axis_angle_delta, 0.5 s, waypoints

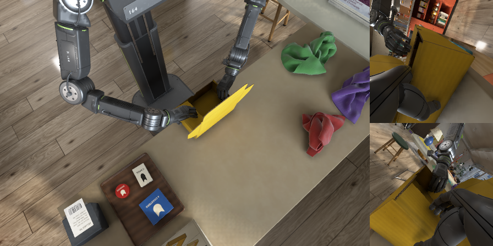R 442 -94 72, 18 24 -95, 2 97 25, 59, tips 13 3 104, 18 76 105, 4 75 105, -10 74 102, -23 76 91. L 458 123 26, 48 -11 -87, -1 99 -13, 3, tips 13 -33 103, 16 -48 104, 5 -49 104, -10 -51 101, -23 -52 91. Base. Camera 773 -297 944, -33 19 -92, 61 79 -6

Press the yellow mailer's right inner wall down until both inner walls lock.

right position: 1.2 -0.3 -3.4; rotation: -0.44 -0.88 -0.18 16.6; gripper: 1.4; thumb: 0.2 2.9 -0.4; index: 0.0 -1.7 -0.1; middle: 0.0 -1.0 -0.2; ring: 0.0 -0.7 0.0; little: 0.0 -0.7 0.1
left position: 0.0 0.0 -0.2; rotation: -0.67 -0.65 0.36 0.4; gripper: 0.0; thumb: 0.5 -3.4 -2.2; index: 0.0 1.8 -0.9; middle: -0.1 1.5 -1.0; ring: 0.1 0.5 -0.2; little: 0.1 0.3 -0.1
base: 0.0 0.0 0.0
